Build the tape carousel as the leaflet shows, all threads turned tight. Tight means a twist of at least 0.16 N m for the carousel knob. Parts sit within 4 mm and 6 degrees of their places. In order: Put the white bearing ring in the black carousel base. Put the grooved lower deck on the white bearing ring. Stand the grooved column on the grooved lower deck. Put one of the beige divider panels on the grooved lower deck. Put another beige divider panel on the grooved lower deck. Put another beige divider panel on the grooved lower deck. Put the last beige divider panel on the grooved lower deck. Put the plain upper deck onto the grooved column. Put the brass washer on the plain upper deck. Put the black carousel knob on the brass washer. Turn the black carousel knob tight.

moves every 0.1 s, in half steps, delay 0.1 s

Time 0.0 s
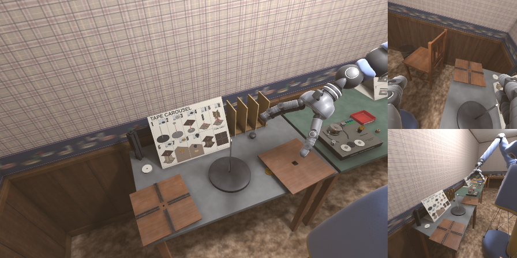C543 R564642390424555465451488587152t500408677i515590678m485590678e704520385

R498498497
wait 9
R499496498
R499490498e502492503
R496478498e501480504
R496468498e499470506
R498460497e502464503
R498452497e507460500
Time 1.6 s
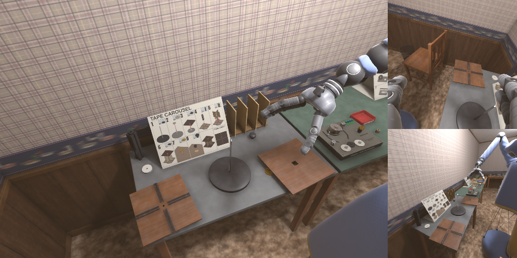C543 R564638390424555465451488587152t500408677i515590678m485590678e704516385

R498446497e510458497
R498450497e506460501
R498456497e504460505
R497458500e502460506
R497456500e504460505
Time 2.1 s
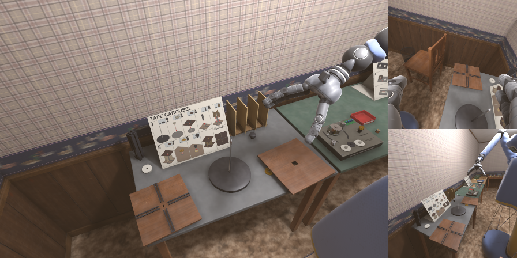C543 R564626390424555465451488587152t500408677i515590678m485590678e705505384

R498454497e502460503
R498458497e502460503
R498458497e502462503
R496458498e504462505
R496456498e504462505
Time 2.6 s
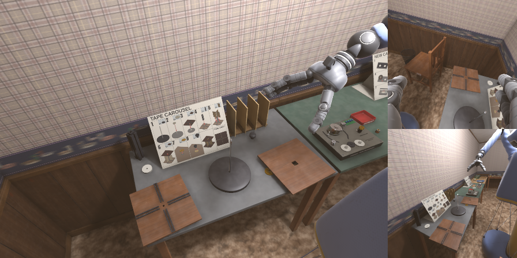C543 R564614390424555465451488587152t500408677i515590678m485590678e705494384

R498460497e502462506
R498458497e502460503
R498460497e501462504
R498458497e504462505
R498456497e505462504
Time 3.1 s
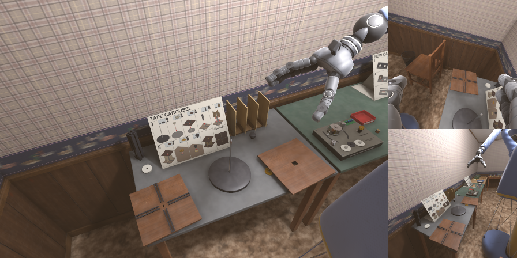C543 R564603390424555465451488587152t500408677i515590678m485590678e705483384

R496456498e504460505
R498456497e502460503
R498458497e502460503
R498458497e502462503
R496460498e502462506
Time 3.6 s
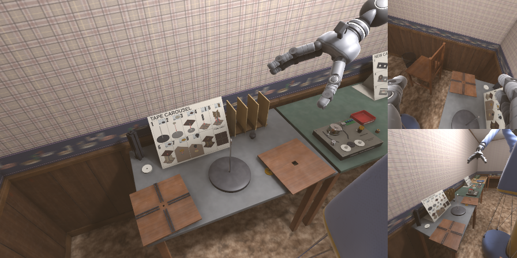C543 R564592390424555465451488587152t500408677i515590678m485590678e705472384

R496468498e498464511
R498476497e497470512
R498488497
hold
hold
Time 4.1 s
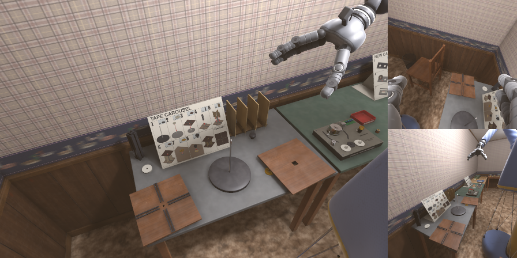C543 R564585390424555465451488587152t500408677i515590678m485590678e704463386

hold
hold
hold
B499503503
B497510512
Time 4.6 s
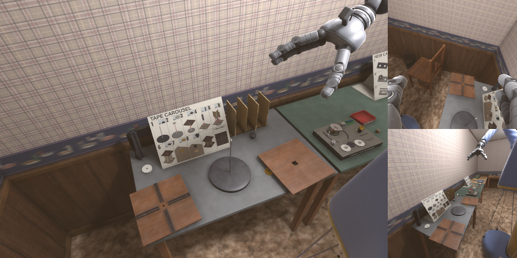C543 R564585390424555465451488587152t500408677i515590678m485590678e704463385

B494520523
B491531535
B488541546
B485548555
B483554562
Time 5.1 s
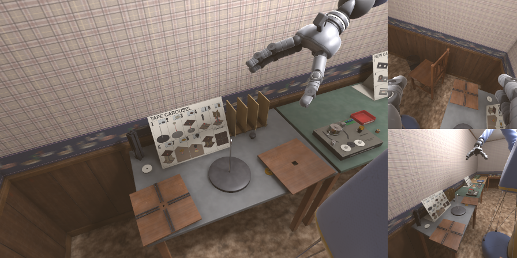C543 R543585380428555457443488581152t500408677i515590678m485590678e681463389

B481559568
B479564573
B478565574
B479564574
B479564573
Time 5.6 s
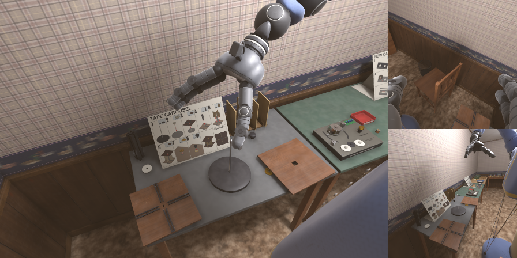C543 R494585343441555441425489565152t500408677i515590678m485590678e627463386

B480560569
B482555563
B485548555
B488541546
B491531535
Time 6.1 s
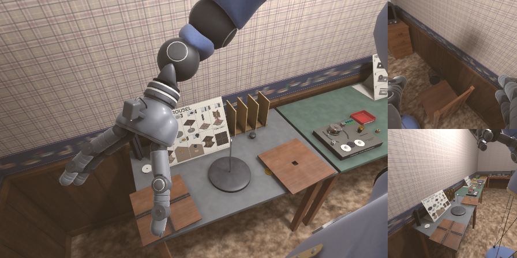C543 R457585297457555428411489544152t500408677i515590678m485590678e576463372

B494521524
B497511512
hold
hold
hold
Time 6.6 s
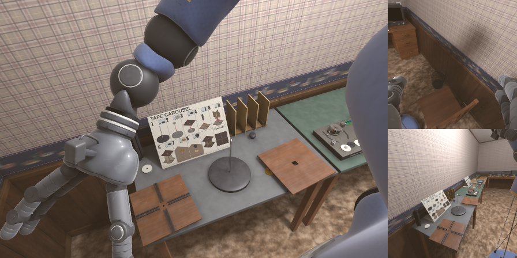C543 R447585281463555425408489537152t500408677i515590678m485590678e560463365

hold
hold
hold
hold
hold
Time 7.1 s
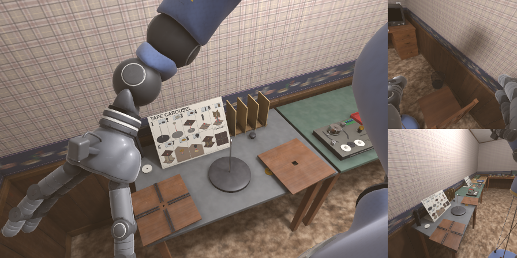C543 R447585282463555425408488538152t500408677i515590678m485590678e560463365

R484500512500506497500t500501500i500499500m500499500e499516528
R460504527500510493500t500504501i500497501m500497501e495534554
R439508542499516488500t500503500i500498500m500498500e492554580
R426510555500522487500t500506502i500495501m500495501e491564589
R419510562499524486500t500501499i500498499m500498499e484548562
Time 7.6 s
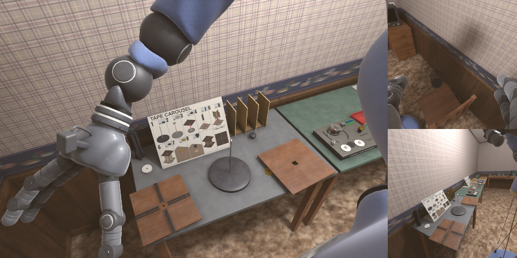C543 R440586288460556427410493544152t500411677i515588679m485588679e559470375

R420512564499526486500t500506502i500496501m500496501
R421512561499526486500t500516504i500489503m500489503
R422514563499528486500t500502499i500497499m500497499e465512503
R424518569499528486500t500498497e470526520
R426520572498530484500t500494498i500504499m500504499e473542537
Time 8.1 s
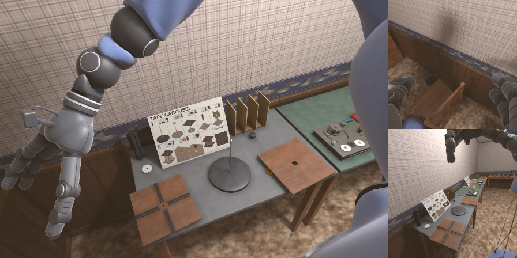C543 R419590306453561436422506563132t500423680i515578681m485578681e552478383

R429524575498530484500t500511502i500492502m500492502
R431526578497530485500t500504500i500496500m500496500
R435528573497530485500i500498499m500498499e471546534
R436530575497532485500t500499497i500501498m500501498e471550534
R440532577497532485500i500498499m500498499
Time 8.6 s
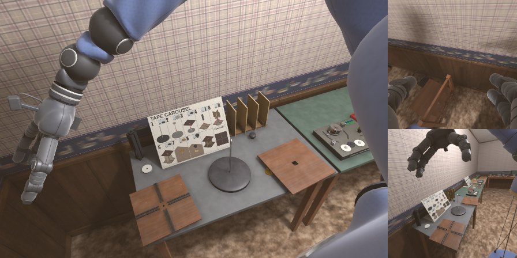C543 R400597327448567447443519580130t500423678i515576679m485576679e543488391

R441536578497532485500t500502499e464542522
R445540578497532485500t500503500i500496500m500496500e464544522
R449544580497534485500t500507502i500495501m500495501e464544519
R453546582494534485500t500502500i500498500m500498500e468560531
R458548581494534485500t500502500i500496500m500496500e469562533
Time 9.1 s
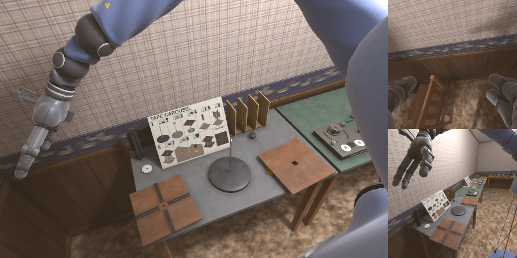C543 R384608349444572459471529591124t500427677i515573678m485573678e535499397

R462554580494536485500t500501499
R465556578495536484500t500502500i500497500m500497500
R470558577497534485500t500503500i500496500m500496500
R475560573495534486500t500503500
R480562574494534485500t500503500i500496500m500496500
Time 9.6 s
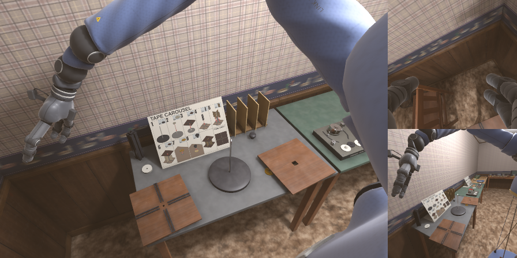C543 R374623371445578471505537593116t500430677i515568678m485568678e526512402

R486564575494534485500t500503500i500496500m500496500
R489568573495536486500t500503500i500496500m500496500e472570523
R492570570495534486500t500503500i500496500m500496500e473574525
R498574568494534485500t500503500i500496500m500496500
R502574566494534485500t500503500i500496500m500496500
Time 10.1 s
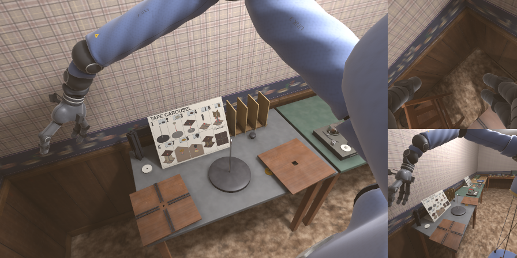C543 R370641392449584482538541583106t500434677i515563678m485563678e519527406

R507578560494534485500t500503500i500496500m500496500
R510578560495534486500t500504500i500496500m500496500
R514578559495536486500t500504500i500496500m500496500
R518580559494536485500t500504500i500496500m500496500
R523582555494534485500t500503500i500496500m500496500e480582513
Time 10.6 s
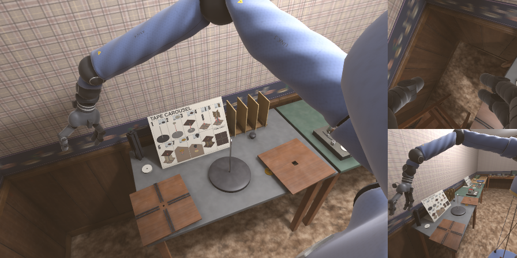C543 R372662410457590491567539564095t500439677i515557678m485557678e513541409

R525584551495534486500t500503500i500495500m500495500e482584513
R530584550495534486500t500503500e480576507
R533584548497534485500t500504500i500496500m500496500
R537586543495534484500t500504500
R540586537495534484500t500505500i500496500m500496500
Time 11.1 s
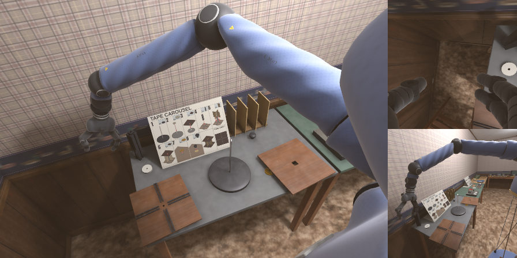C543 R380685425467594497588531537085t500444677i515551678m485551678e509559411

R543584535497534485500t500505500
R546586536497534485500t500505500i500495498m500496498
R552588534495534484500t500505499i500497498m500497498
R553586528497534485500t500506500i500495500m500495500
R555584524498534484500t500516498i500489498m500488498e486580491
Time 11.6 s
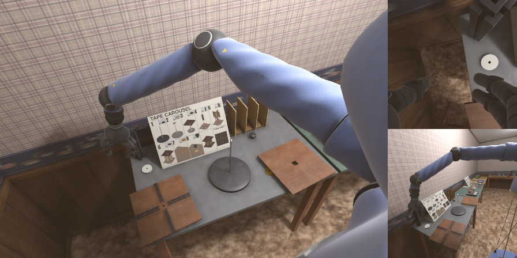C543 R392709436481598500598519506072t500451676i515545677m485546677e506576411

R558584522497534482500t500504493i500497494m500496494e483590487
R560582520497534482500t500504499i500497499m500497499e485588483
R556572516499530486500t500495496i500504496m500504496
R535542507500516490500t500502499i500499499m500499499
R514514499t500512496i500492497m500492497
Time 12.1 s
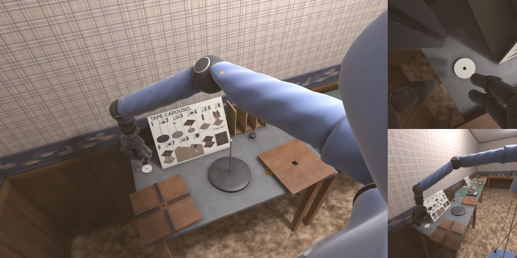C543 R407732442495600500597505475058t500459673i515540674m485540674e505594410

Rt500500499i500501500m500501500
Rt500503499i500497499m500497499
Rt500493500i500504500m500505500
Rt500494499i500504499m500504499
R499496496
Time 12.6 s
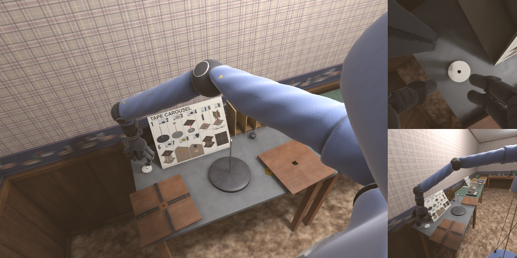C543 R409734443497600500596503474052t500463670i515537672m485537672e504596410

R498494494
hold
R499496496500502500500
hold
hold
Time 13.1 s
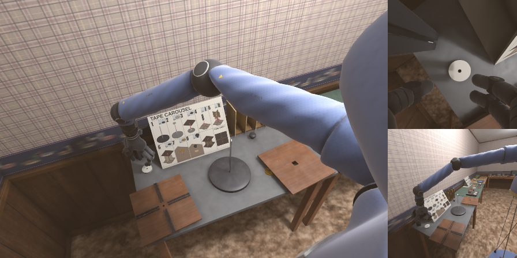C543 R408733442497600500596503473061t500457669i515541671m485541671e504596410

R516514501500506497500t500502500i500499500m500499500
R527528503499512496500t500504499i500497500m500497500
R521524502499510496500t500501500i500499500m500499500
Rt500503499i500498499m500498499
R500496497t500504499i500496499m500497499
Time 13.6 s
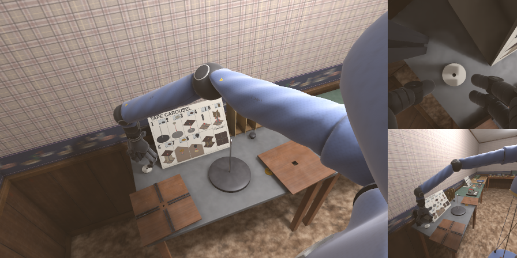C543 R412738443499600500594501467057t500460669i515540671m485540671e505599410

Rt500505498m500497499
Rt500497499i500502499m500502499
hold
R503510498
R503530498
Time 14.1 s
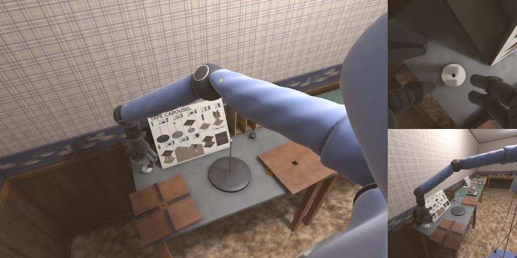C543 R412738443500600500594500467056t500460667i515539670m485539670e504599409

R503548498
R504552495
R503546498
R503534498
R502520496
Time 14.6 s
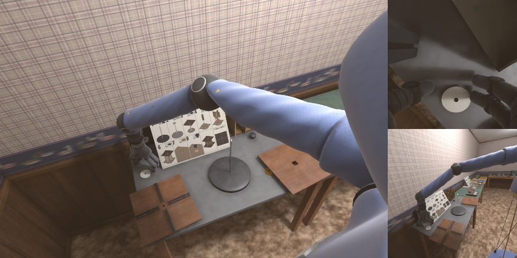C543 R413749443500600500594500467060t500458667i515541669m485540669e502608406

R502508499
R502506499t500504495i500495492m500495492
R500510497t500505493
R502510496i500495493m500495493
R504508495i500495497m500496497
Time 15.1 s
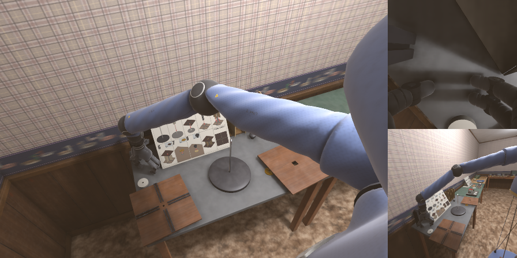C543 R412753443500600500594500467052t500462663i515536663m485536663e501611404

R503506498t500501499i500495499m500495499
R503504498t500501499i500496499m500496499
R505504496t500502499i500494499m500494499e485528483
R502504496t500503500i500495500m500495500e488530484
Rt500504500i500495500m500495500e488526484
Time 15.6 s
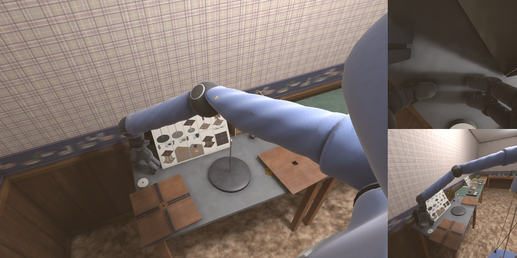C543 R413754443500600500594500467044t500464658i515530660m485530660e501613404

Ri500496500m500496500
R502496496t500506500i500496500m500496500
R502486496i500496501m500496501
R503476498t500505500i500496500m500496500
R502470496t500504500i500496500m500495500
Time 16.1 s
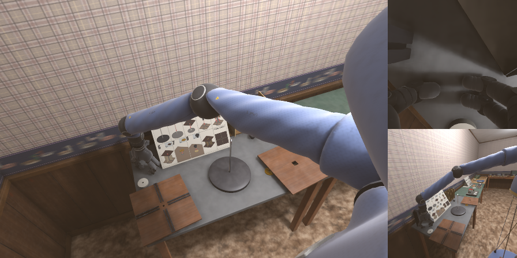C543 R413754443500600500594500467030t500471659i515524660m485524660e502614404

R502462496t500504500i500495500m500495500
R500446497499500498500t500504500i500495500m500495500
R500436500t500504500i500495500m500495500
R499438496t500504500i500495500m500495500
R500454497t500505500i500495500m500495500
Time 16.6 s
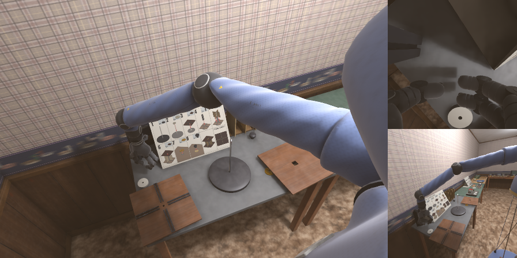C543 R413743443500600500594500467018t500476659i515517660m485517660e505605408

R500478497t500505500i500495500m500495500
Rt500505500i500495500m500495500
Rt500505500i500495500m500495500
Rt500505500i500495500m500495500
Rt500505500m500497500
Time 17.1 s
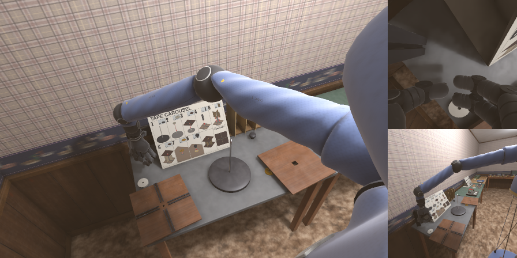C543 R412737443500600500594500467004t500483659i515510660m485510660e506601410

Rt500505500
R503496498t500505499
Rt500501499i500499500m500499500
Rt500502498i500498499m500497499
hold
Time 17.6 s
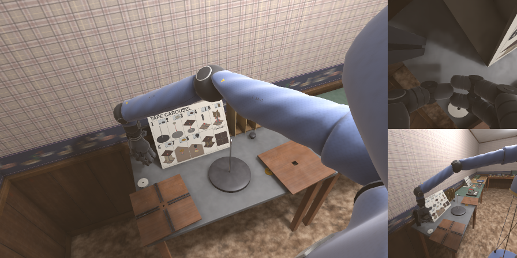C543 R413737443500600500594500467000t500490658i515506660m485506660e506601410

Ri500498499
R501496494
R501492492500496500500t500499500i500501500m500501500
R500486487500494500500t500498500i500504500m500505500
R500484483500488500500t500493501i500510501m500510501
R499486481500484500500t500497501i500506501m500506501
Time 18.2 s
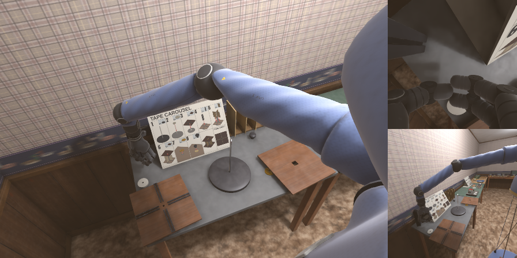C543 R413736442500600500595500470000t500489658i515507659m485507659e506600411

R497488480502480499500t500493501i500509501m500509501
R497488480502478499500t500497500i500504500m500504500
R498490477500476500500t500493500i500507500m500507500
R499492478500476500500t500497500i500503500m500503500
R501494477500476500500t500494500i500507500m500507500
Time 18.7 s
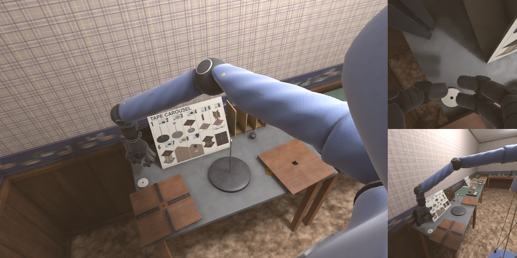C543 R412733437500600500599500489014t500481658i515517660m485518660e506596411

R498492477500476500500t500497500i500503500m500503500
R498494477500476500500t500494500i500507500m500506500
R498494477500476500500t500497500i500503500m500502500
R498498477500474500500t500494500i500506500m500506500
R499498478500474500500t500497500i500502500m500503500
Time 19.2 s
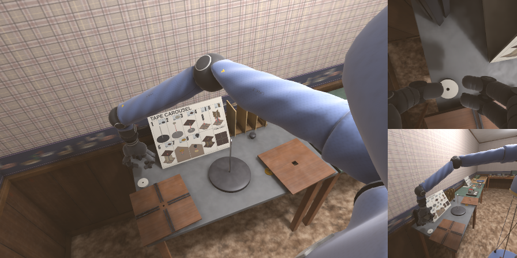C543 R412733431500600500599500512027t500475658i515524660m485524660e506592411

R498500477500476500500t500494500i500506500m500507500
R498498477500476500500t500498501i500502500m500503500
R499500478500476500500t500494501i500506500m500506500e494508495
R499502478500478500500t500498500i500502500m500502500e500520497
R499504478500480500500t500494502i500506502m500506502
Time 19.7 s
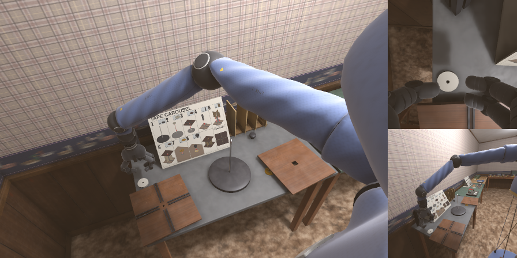C543 R411733426500600501594500534040t500468659i515530660m485531660e505590411

R497502480500480500500t500498500i500502500m500502500
R499506478500484500500t500494505i500507505m500506505
R499506481500488500500t500496504i500506506m500506506
R500508483t500495506i500507507m500506507
R498510484t500497504i500503504
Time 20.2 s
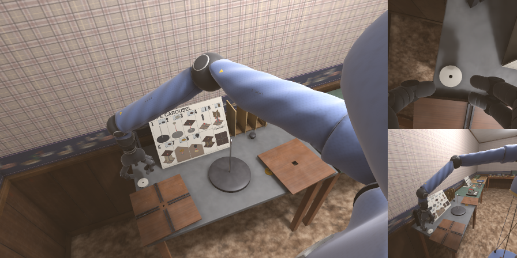C543 R411735422500600500588500548055t500461663i515538666m485539666e505591410

hold
R501502494
hold
hold
R498518497500498500500t500498502i500501502m500501502
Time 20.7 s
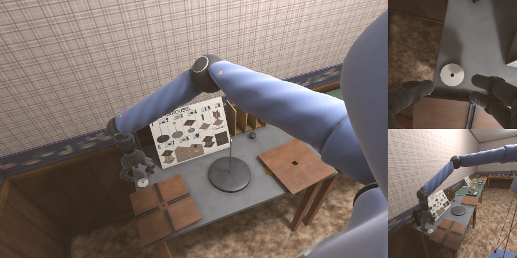C543 R411737420500600500588500548059t500459667i515540669m485540669e504592410

R498542497t500497503i500502503m500502503
R499554496
R499550498
R500540497
R500528497e497544490
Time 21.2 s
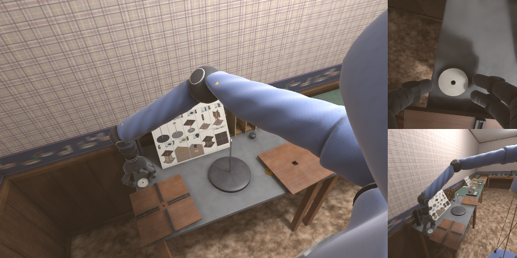C543 R411749420501600500587500548064t500456670i515543672m485543672e502600407

R500512497e500528493
Re498518494
hold
hold
R499504496t500503498i500496494m500496494
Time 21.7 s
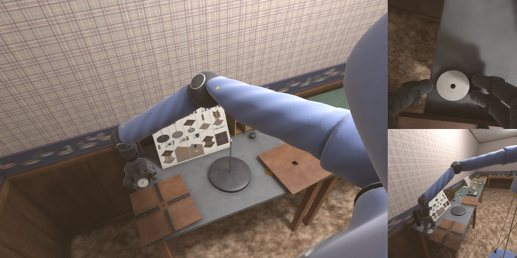C543 R411751420501600501587499549064t500456670i515542671m485542671e502604406

R499506496t500507492i500495493m500495493
R500508497t500506491i500495492m500495492
R502506499t500504495i500496493m500496493
R502502499t500499504i500496496m500496496
R503502500i500496497m500495497
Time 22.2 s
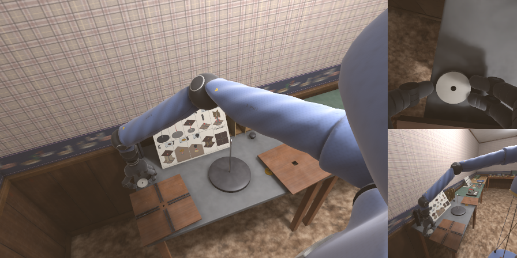C543 R410753420500600500587500549054t500458663i515535661m485535661e501606406

R504504499i500496499m500496499
R504510499i500495500m500495500
R504512499i500495500m500495500
R504512499i500495500m500495500
Ri500495500m500495500
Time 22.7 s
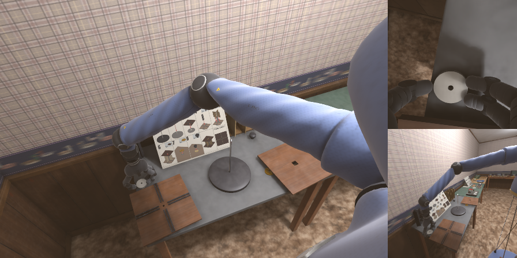C543 R410753420499600499587501549050t500456667i515529660m485528660e502606406

Ri500495500m500495500
R507502500502500496500i500495500m500495500
R504494499t500504501i500499500m500500499
R504488499t500511493i500500499m500500499
R503480498t500513490i500500499
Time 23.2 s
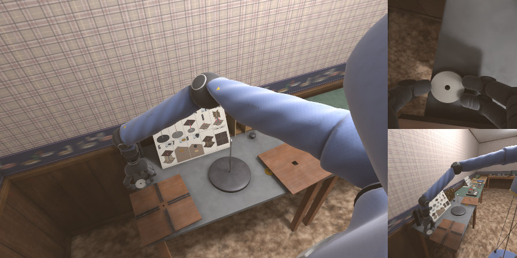C543 R410752420499600499587501549047t500455668i515524660m485524660e502605407

R503470498i500498499m500498500
R503460498t500508495m500496499
R502450499t500505498i500494497m500494497
R500446497i500494497m500493497
R499448498
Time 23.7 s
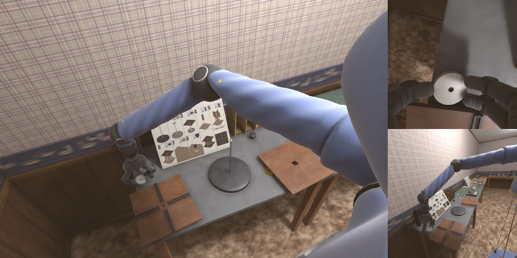C543 R411744420500600500587500549043t500461660i515527661m485527661e504599409

R500456497
R500472497
hold
hold
hold
hold
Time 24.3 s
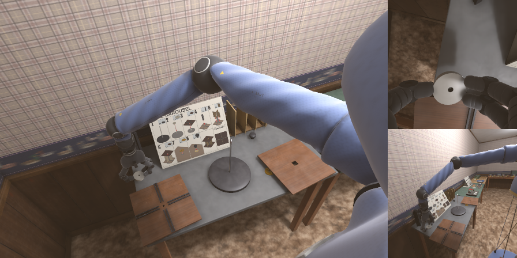C543 R411736420500600500587500549043t500461660i515527661m485527661e505593410

R508516501
R518536507
R526550511
R524550512
R520548507
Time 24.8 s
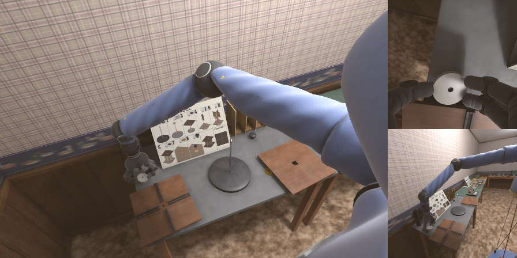C543 R414744422500600500587500549043t500461660i515527661m485527661e506598411

R510536503
R503524498
R500518497
R499512498
R500512497
